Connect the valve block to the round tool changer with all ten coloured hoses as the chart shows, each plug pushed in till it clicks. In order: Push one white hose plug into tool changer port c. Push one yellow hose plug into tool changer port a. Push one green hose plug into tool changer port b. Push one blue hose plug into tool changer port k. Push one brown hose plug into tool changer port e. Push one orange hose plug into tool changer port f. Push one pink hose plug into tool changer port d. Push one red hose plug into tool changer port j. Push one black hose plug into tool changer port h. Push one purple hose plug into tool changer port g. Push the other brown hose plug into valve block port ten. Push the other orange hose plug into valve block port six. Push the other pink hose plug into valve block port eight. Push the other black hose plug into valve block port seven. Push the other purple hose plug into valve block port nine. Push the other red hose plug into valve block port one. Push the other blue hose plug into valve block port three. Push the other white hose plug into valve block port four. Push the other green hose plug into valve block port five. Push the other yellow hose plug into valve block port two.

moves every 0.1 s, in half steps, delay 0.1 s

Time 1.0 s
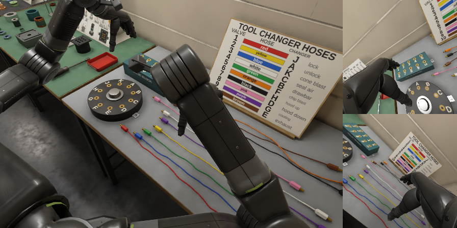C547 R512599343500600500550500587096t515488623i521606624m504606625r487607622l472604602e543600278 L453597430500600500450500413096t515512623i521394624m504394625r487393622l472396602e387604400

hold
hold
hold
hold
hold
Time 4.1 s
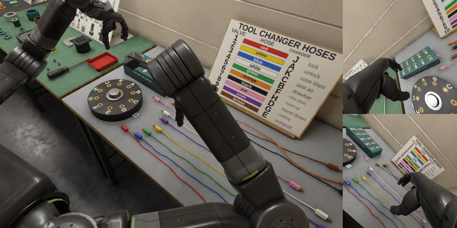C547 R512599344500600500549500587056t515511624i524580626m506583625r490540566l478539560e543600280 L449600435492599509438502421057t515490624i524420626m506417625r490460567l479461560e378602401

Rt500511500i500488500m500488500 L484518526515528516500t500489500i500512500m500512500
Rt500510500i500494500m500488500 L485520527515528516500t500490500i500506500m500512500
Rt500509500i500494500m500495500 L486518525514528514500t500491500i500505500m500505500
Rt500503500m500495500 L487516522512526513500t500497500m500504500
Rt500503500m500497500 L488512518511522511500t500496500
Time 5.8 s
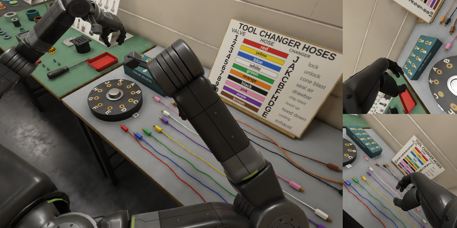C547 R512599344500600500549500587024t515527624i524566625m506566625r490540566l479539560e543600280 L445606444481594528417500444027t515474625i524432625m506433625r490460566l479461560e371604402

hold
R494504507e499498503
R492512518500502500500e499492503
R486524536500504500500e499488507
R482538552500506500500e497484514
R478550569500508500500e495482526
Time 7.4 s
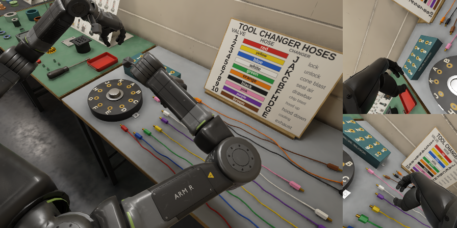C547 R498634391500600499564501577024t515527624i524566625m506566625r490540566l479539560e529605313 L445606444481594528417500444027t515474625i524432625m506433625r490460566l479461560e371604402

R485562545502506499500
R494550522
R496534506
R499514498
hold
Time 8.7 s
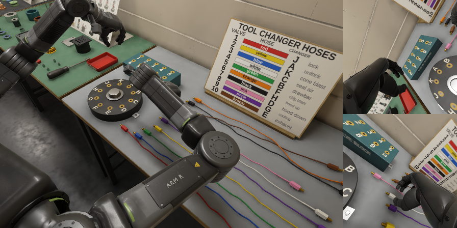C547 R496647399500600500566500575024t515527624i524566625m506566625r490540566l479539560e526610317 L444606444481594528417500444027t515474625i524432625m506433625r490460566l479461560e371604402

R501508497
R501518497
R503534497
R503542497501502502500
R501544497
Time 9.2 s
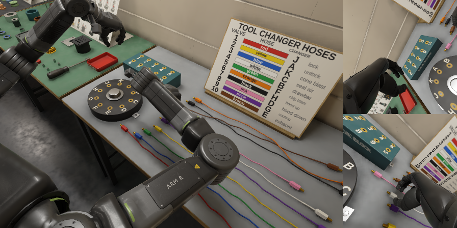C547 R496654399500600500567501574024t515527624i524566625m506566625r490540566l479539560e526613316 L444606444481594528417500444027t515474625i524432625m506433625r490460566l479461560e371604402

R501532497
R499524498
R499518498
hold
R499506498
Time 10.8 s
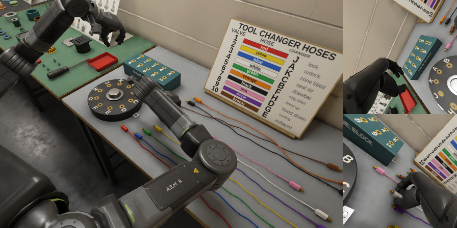C547 R496659399499600500567501574016t514528625i524558626m507559625r490540566l479539560e525616315 L444606444481594528417500444027t515474625i524432625m506433625r490460566l479461560e371604402

Rt502516496i499497498m499494498r500500498l500500498
Rt502523494i499495498m499491497r500500497l501500497
Rt503523493i498493497m499491496r500500497
Rr500500497l501501497
Rr500500497
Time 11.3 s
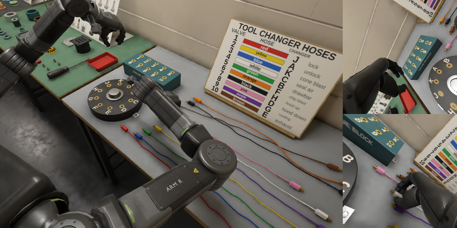C547 R496659399499600500567501574012t514531625i523558625m506558625r490540563l479540557e525616315 L444606444481594528417500444027t515474625i524432625m506433625r490460566l479461560e371604402

Rr500500497l500500498
Rr500500497l500500498
hold
R501504497t502520494i499493498r500501497l500501498 L501498497
R501496497t502518495i500494499m500492497l500501498e501490502 L508498493
R501482497t501516496m500493497 L517496484
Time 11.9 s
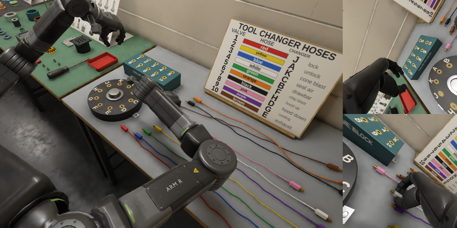C547 R496658399499600500567501574012t514531625i523558625m506558625r490541558l479541553e526616315 L445606444481594528417500444027t515474625i524432625m506433625r490460566l479461560e372604402

R501458497501500497500t501515496i499494498r499501499l500501498 L536494471
R499438496500498496500t501514496 L550490458
R492436490499494487500t501513496i499495498r499501499 L569488447
R487444484497488475500m500493497r500502499 L581488440
R482458481494482468500 L588490435
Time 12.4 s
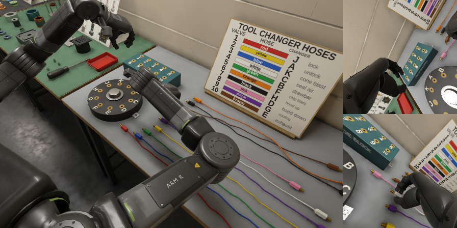C547 R496647397508600499564496577012t514531625i524558625m506558626r490542556l478542551e526609317 L458604434481594528417500444027t515474625i524432625m506433625r490460566l479461560e383602400

R481466480492480464500 L588490435e570468481
R479472480492480464500 L589488432e561446480
R480474478493482462500 L587488433e561440476
R480474478493482462500t501513497i499496499m499494497 L587488433e566458467
R481474480494480464500 L587490433e574472460
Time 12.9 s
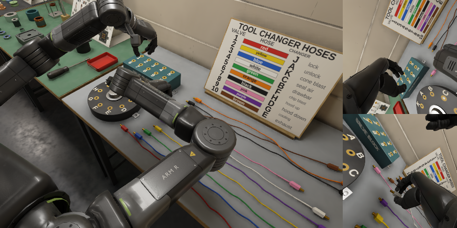C547 R492639392541591497545482587013t514531625i524558625m507558626r490543556l478542551e523602321 L483602416481594528417500444027t515474625i524432625m506433625r490460566l479461560e399591394

R484474483494480464500t501512497 L581494429e571480457
R484478483492480464500 L574502425e561470458
R484478487492480464500 L555510426e541466468
R487482490492482464500 L534516435e518464480
R490482496493482462500 L517516450e506476489
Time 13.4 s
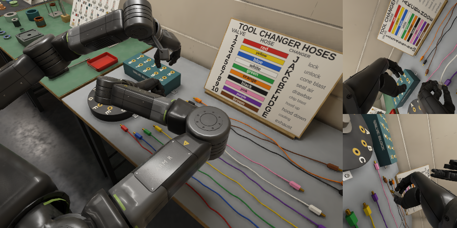C547 R490634389567574501524477594012t514531625i524558626m506558625r490543556l478542551e520595324 L497604399481594529417500444027t515474625i524432625m506433625r490460566l479461560e412584385

R490480497493482462500 L508508467e503482492
R494484500494480464500 Le501494497
R494486502492480464500 L498500494
R499488507492480464500e486472508
R499488509494480464500e487470505 L497498499
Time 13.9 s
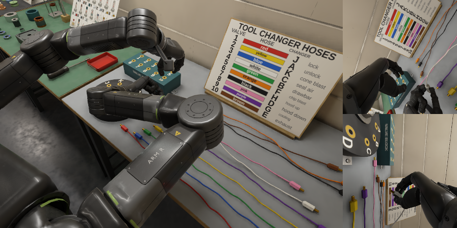C547 R490629390586551510500479598012t514531625i524558626m506558625r490543556l478542551e516588327 L498605396481594529417500444027t515474625i524432625m506433625r490460566l479461560e412581384

R503490512494480464500e487476505
R505490513494480464500e492478501
R507494517494482464500e493482503
R509490518494480464500e491474499
R507494519491480462500e492482501
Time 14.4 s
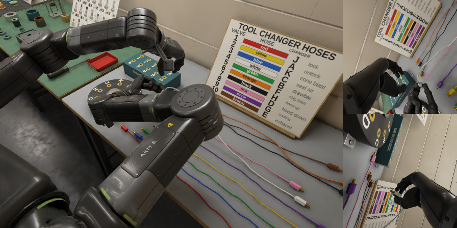C547 R492627394594526522481487597012t515531625i524558626m506558625r490543556l478542551e514582327 L498606396481594528417500444027t515474625i524432625m506433625r490460566l479461560e412582385

R507490517494480464500e497478497
R506498515494482468500e496486500
R507492512495484472500
R506492509496490480500
R501496504497494486500
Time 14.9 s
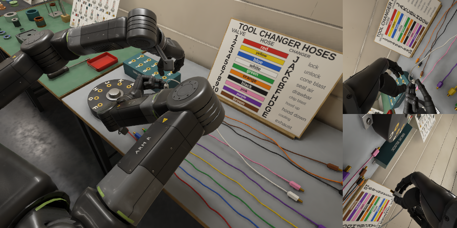C547 R495625399594503535465498594012t515531625i524558626m506558625r490543556l478542551e513578327 L498605396481594528417500444027t515474625i524432625m506433625r490460566l479461560e412581385

R501496502500496494500
Rt499511497i499495498
hold
hold
hold
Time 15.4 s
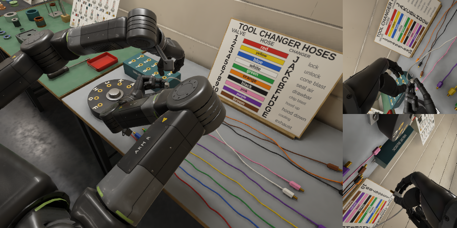C547 R495625399593500536464500593012t514531625i523558625m506558625r490543556l478542551e513577327 L498605396481594528417500444027t515474625i524432625m506433625r490460566l479461560e412581385

hold
R496498500
hold
R496498500
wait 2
L499506498
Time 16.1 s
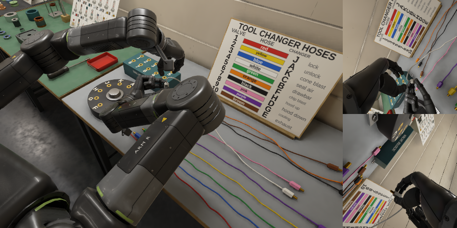C547 R495625399593500536464500593012t514531625i523558625m506558625r490543556l478542551e513578327 L498606396481594528417500444027t515474625i524432625m506433625r490460566l479461560e412581385

L500518500e499504503
L503536501e495502504
L502544506e493498505
R497496499 L500542504e493496505
L496536506498500501500i500501500e489492504
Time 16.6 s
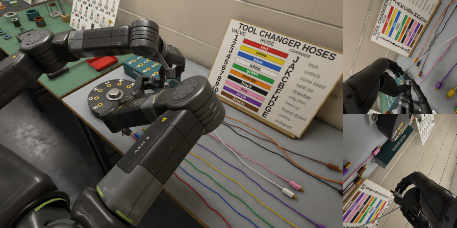C547 R495625399593500536464500593012t514531625i523558625m506558625r490543556l478542551e513577327 L499614397481594529417500444027t515474625i524432625m506433625r490460566l479461560e411581385

L494530507
L492526507
L491526506
L493518505
L496510501
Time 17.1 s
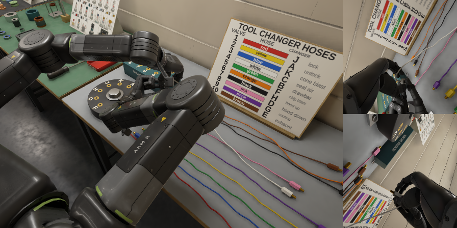C547 R494625399593500536464500593012t514531625i523558625m506558625r490543556l478542551e513577327 L498621399481594528417499444026t515474625i524433625m506433625r490460566l479461560e409583387

L497502499
hold
Lt500497500i500503500m500503500
Rt501511497i500496499m499493497 Lt500494500i500505500m500505500
Li500505500m500505500
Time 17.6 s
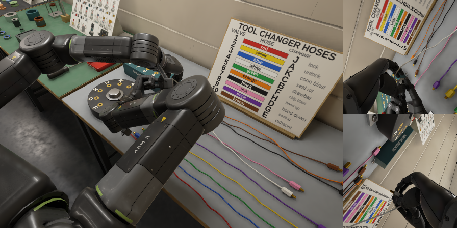C547 R494625399593500536464500593012t514531625i523558625m506558625r490543556l478542551e513577327 L498621399481594528417499444022t515472625i524436625m506435625r490460566l479461560e409583387

Lt500495500i500505500m500505500
Lt500499500i500505500m500505500
Li500505500m500505500
Li500506500m500505500
Li500506500m500503500
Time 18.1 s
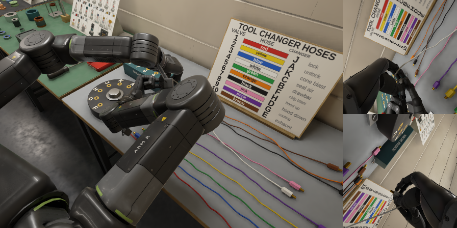C547 R495625399593500536464500593012t514531625i524558625m506557625r490543556l478542551e513577327 L498621399481594528417499444013t515471625i524443626m506442626r490460566l479461560e409583387

Li500506499m500500499
Lt501495499i499502499m500502499
Lt501488497i498504498m500505498r500499499l500500499
Lt502482495i498507497m500509497r500500497l501500497
Lt502479494i498509497m499510496
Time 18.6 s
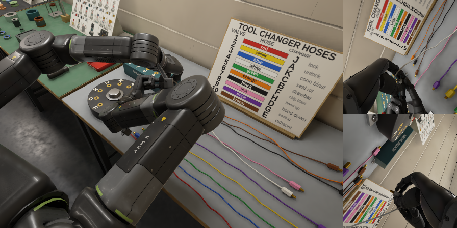C547 R494625399593500536464500593012t514531625i524558625m506557625r490543556l478542551e513577327 L498621399481594528417499444009t514469625i524446625m506443626r490460565l479461559e409583387

Lr500500497l501499497
Lr500500497l501500497
Li498509496m500510495r500500497
Lr500500497l500500498
Lr500500497l500500498
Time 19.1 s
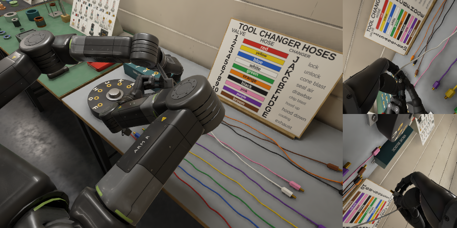C547 R494625399593500536464500593012t514531625i524558625m506557625r490543556l478542551e513577327 L498621399481594528417499444007t514467625i524447625m506443626r491460560l479461554e409583387

Rt500506499i499498499m500497499 Lt502486496i498506498m500508497l500500498
Rt500499500i500499500m500500501 Lr499499498l500499498
Ri500501500m500501500
Rt500498500i500502500m500502500
Rt500498500i500503500m500502500 Lm499509496r500498499l500499499
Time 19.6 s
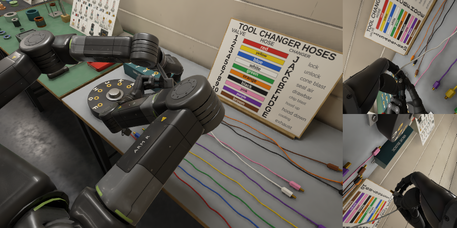C547 R494625399593500536464500593015t514529625i524560626m506558625r490543556l478542551e513577327 L498621399481594528417499444008t514468625i524447626m507443626r490459557l479459552e409583387

Rt500497500i500503500m500503500
Rt500494500i500508500m500510500r500498504l500499503
Rt501495499i500508500m500513500r500499503
Rt501497499m500509500r500498507l501498506
Rt501500499m500502500r500500504l500499503
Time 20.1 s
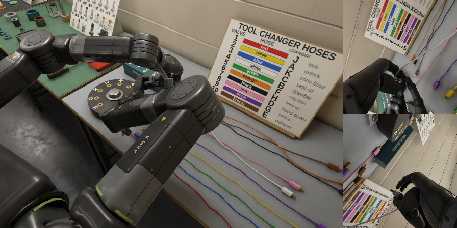C547 R494625399593500536464500593032t515524624i524569626m506571625r490541561l478540555e513577327 L498621399481594528417499444007t514468625i524447626m507444626r490458556l478459551e409583387

Rr500500504
Rr500500502l500500502
Rr500500502
hold
Rr500499501l501500502
Rr500499501
hold
Rr500500501l500499501
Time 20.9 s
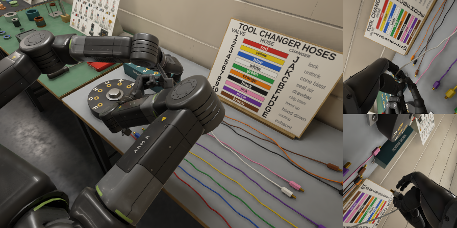C547 R494625399593500536464500593031t515524624i524569626m506570625r490540566l479539559e513577327 L498621399481594528417499444007t514468625i524447626m507444626r490458556l478459551e409583387

R492498497 L497492499
R482500492e497516508 L497484499
R467502487e493520514 L497472499e499486496
R453504480e480520521 L496466501500502500500
R455496473501504504500 L491464514502506499500
R466502464501508513500 L480488530500512500500
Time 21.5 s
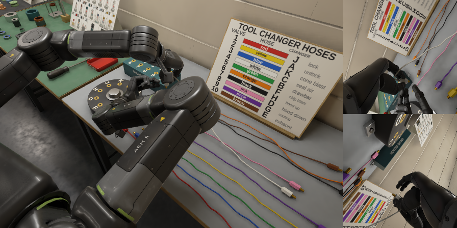C547 R486625395594502535465499594031t515524624i524569626m506570625r490541566l479539560e510580330 L497615401481594529416500446007t514468625i524447626m507444626r490458556l478459551e409580387

R490496463503512523500 L469506551500518500500
R512492461506516530500 L458524568500526500500
R526490457507518534500i500499500 L443536568500532500500
R530488456505520535500t500505499i499496499m500498499r500500499l500500499e539508469 L425542556498536501500
R530488456505520535500t500501500i500497500m500498500r500499500e540506465 L412540527498536501500e390534542
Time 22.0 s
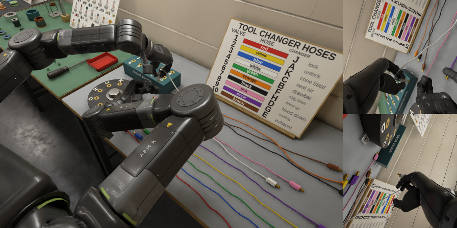C547 R490625386594524524478488597029t515525624i524568625m506569625r490541566l479539560e516583326 L487622415487594532406499466007t514468625i524447626m507444626r490458556l478459551e392588397

R530486456505520535500t500502500i500498500e541508462 L402538498500532500500
R532486455508518536500t500507499i500496499m500496499r500500498l501501498e539512458 L400532475500530500500r500499499
R532490455506518536500t500499500i500499500m501500500r500501500l501500500e541512456 L400534465499528503500t502484495i498508497m499509496
R534490456506520536500t500505499i499497499m500497499r500501499 L416536467499522503500t502482494i498509497m499510495
R534490456505520535500t500497501i500502501m500501501r500500501e538504450 L442542474498514501500t502480493m499511495
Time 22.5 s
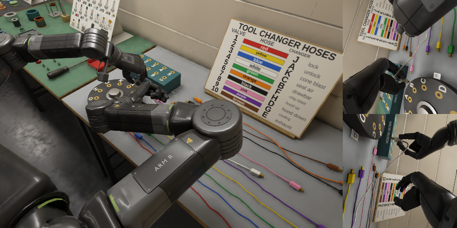C547 R498623373584553510501479598020t515530623i523564625m506566624r490541565l479539559e526586315 L462632410496594534400499491007t514467625i525447626m506444626r490457556l478459551e365594402

R530492458505518535500t500503500i500499500m500499500e532494451 L469546482498508501500i497509496
R528490461505518535500t500497501i500502501m500501501e528480450 L487536490t502483495i497508497m499509496
R522494470506520536500e523476454 L496524495t502486496i498507498m500508497
R513496480506520536500i500502500e514476464
R503500492506518536500e506478476 Lt502485496i498507497
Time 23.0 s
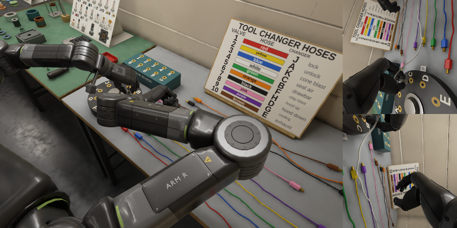C547 R503623366568574502521478595024t515527624i523566626m506567625r490540566l479539559e533582303 L460639409496594534400498494007t515468625i525448626m507444627r490457556l478459551e360598402

R493508503506518536500e506488487 Li497507497m499509496
R486508514506518536500
R480512521506520536500
R475514525505518535500
R474516526505518535500
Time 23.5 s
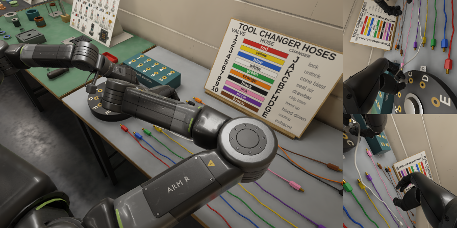C547 R498627370542591498542483589025t515527624i523567625m506567625r490540566l479539559e533583304 L460639409496594533400498494007t514468625i524447626m506444626r490457556l478459551e360599402

R474516526505518535500
R476518527508518536500
R478528526508518536500
R477544524506518536500
R480558519506516532500e503542503
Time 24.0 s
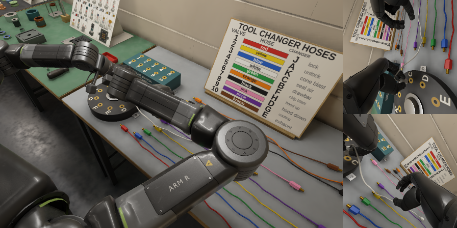C547 R491636377509600498560496580025t515527624i523567625m506567625r490540566l479539559e532591307 L460639409496594534400498494007t514468625i524447626m506444626r490457556l478459551e360599402

R484566515505512524500
R490562508504508516500
R494548502
R497526499
R499508498500500500500
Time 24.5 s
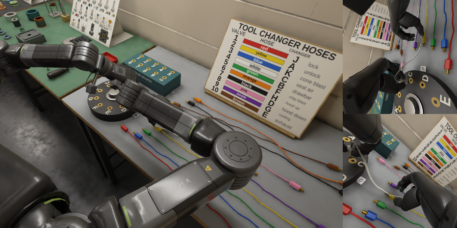C547 R489647379500600500564500577025t515527624i523567625m506567625r490540566l479539559e533599307 L460639409496594533400498494007t514468625i524447626m506444626r490457556l478459551e360599402

R499500498
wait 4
R501498497
hold
hold
hold
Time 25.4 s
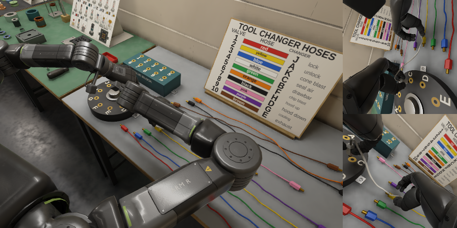C547 R489648379500600500564500577025t515527624i523567625m506567625r490540566l479539559e533599307 L460639409496594533400498494007t514468625i524447626m506444626r490457556l478459551e360599402

L497500499497500499500
L497502499495500498500
L498506501490500496500
L501506502489500494500
L501508502491500495500
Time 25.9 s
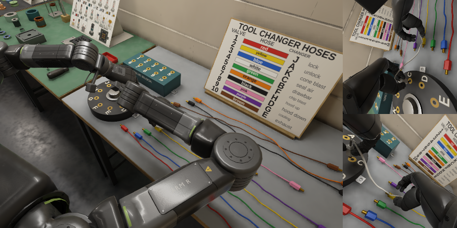C547 R489648379500600500564500577025t515527624i523567625m506567625r490540566l479539559e533599307 L460640409499596527400501494007t514468625i524447626m506444626r490457556l478459551e358600402

L501508502494500496500
L501508502
L501508502
L500508500
L499508498
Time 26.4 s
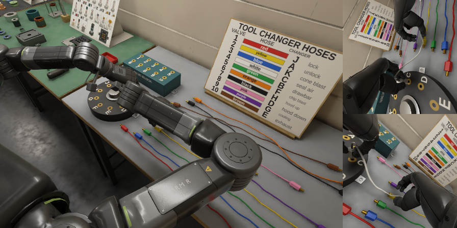C547 R489648379500600500564500576025t515527624i523567625m506567625r490540566l479539559e533599307 L460643410500597525400502494007t514468625i524447626m506444626r490457556l478459551e358602402

L499506496
hold
L497502499t502482495i498509497m500509496
R500498500 Lt502481493m500510495
Lt502479493i498510496m499511495
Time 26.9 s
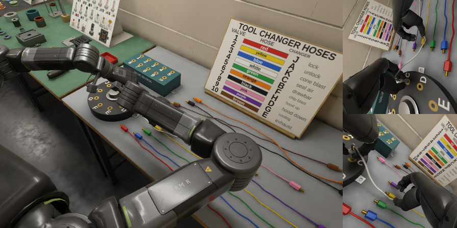C547 R489648379500600500564500576025t515527624i523567625m506567625r490540566l479539559e533599307 L460643409501597526400502494007t514468625i524448626m507444626r490457556l478459551e358602402

hold
R499502498 L497504499i497510496
R499512498 L497506499
R497526499500498500500 L497510499
R498538501500496500500 L497514499
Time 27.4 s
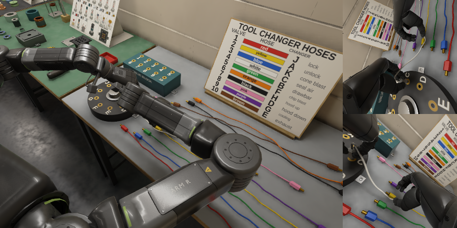C547 R489651379500600500564500577025t515527624i523567625m506567625r490540566l479539559e533601307 L460644409501597526400502494006t514467625i524448626m505445626r490457556l478459551e358603402

R498540501 L497516499
R500534500499498498500e500512500 L497518499
R500526500 L496520500
R500520500 L496522501
R499514498 L496520501
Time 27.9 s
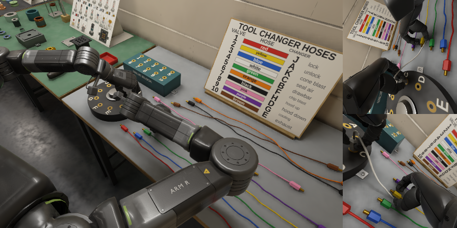C547 R489659379500600500563500578025t515527624i523566625m506567625r490540566l479539559e533604307 L460646409501597526400503494006t513467625i523448626m505445626r490457556l478459551e357604402

hold
L496512500
L497508499
L497504499
L497500499
L497498499
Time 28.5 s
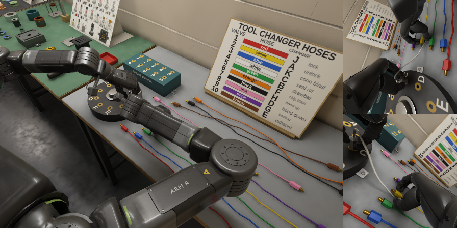C547 R489659379500600500563500578024t515527624i523566625m506566625r490540566l479539559e533605307 L460646409501597526400502494006t513467625i524448626m505445626r490457556l478459551e358604402

L497498499
hold
Ri501500500
Rm501500500
Rt500503500i500497500m500497500 L497498499
Rt500505500i500496500m500495500 L497494499
Ri500495500m500495500 L497492499
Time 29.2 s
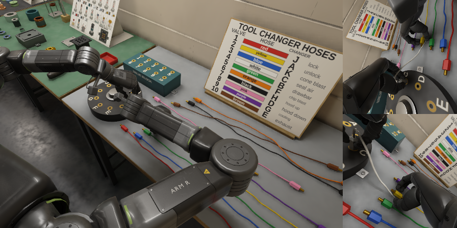C547 R489659379500600500563500578020t515528625i524563625m506563625r490540566l479539559e533605307 L460646409500597525400502494006t514467625i524448626m505444627r490457556l478459551e358604402

Rt500505500i500495500m500495500
Rt500506500i500495500m500495500
Rt500507500i500495500m500495500
Rt500508499m500499500
Rt501509498i499497499m500496499
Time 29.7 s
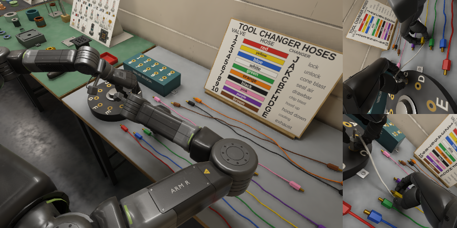C547 R489658379500600500563500578015t515529626i525558626m507559626r490540566l479539559e533604307 L460646409500597525400502494006t514467625i524447626m505444627r490457556l478459551e358604402

Rt501516495i498493498m499493497r500500498l500501498
Rt502522493i498491497m499490496r500500497l500500497
Rt502523493i498490497m499490496
Rr500500497l501500498
Rr500500497l501501498
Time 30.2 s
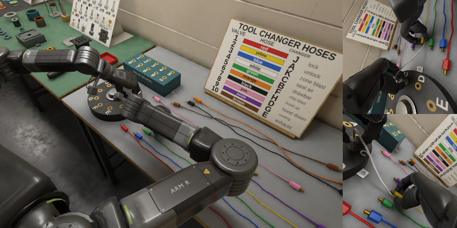C547 R489658379500600500563500578012t515530625i524557626m506557626r490540562l479539556e533604307 L460646409500597525400502494006t514467625i524447626m505444627r490457556l478459551e358604402

Rl501501498
Rr500500497l500500498
hold
R499498498t502521494i499492497r500501497l500500498 Lt503483494i498508497m500509495r500500501l500500501
R499488498t502519494m500492496l500501498 L499498498t502493497i500495500m501500497r500501502l501501503
R500468500t501518495i499493498 L499500498t501504499i500489499m501490499r500502506l501502507
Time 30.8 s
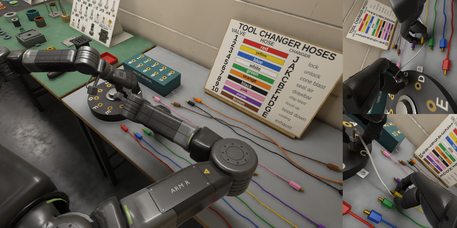C547 R489658379500600499563500578012t515530625i524557626m506557626r491541557l479540552e533604307 L460646410500597525400502494008t514466624i524445626m505442626r490458557l479459553e357604402

R500446500502500499500t501517495m500493497r499501499l500501499 Lt501507500i500487500m501489499r500502509l500501504
R504438509501496493500l500501499 L499498498t501508501i500487500m501490500l500501503
R510442524500490483500t501516496r499501499e488460520 Li500493500m500495500l500500502
R514454540498484473500i498494498r500501499l500501499e478458532 Lt500502500i500498499m500499500
R517464549497480467500r500502499 Li500501500l500500502
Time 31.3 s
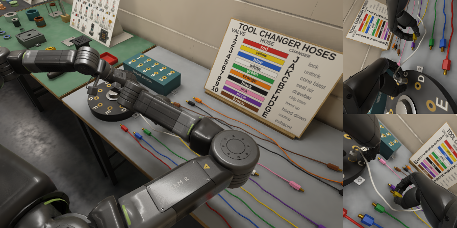C547 R492645385513599500556493582012t515530626i524557626m507557626r490542556l478542551e531596310 L460646410500597525400502494027t515474625i524432625m506432625r490459566l478461558e357604402

R518472551499480464500t501515496 L499490498m500501500
R521474552499480464500 L499480498
R520474550499480466500m499493497 L499458498
R520474550501478465500 L499438498e503466501
R519476546501478465500 L497422503501496502500e503456501
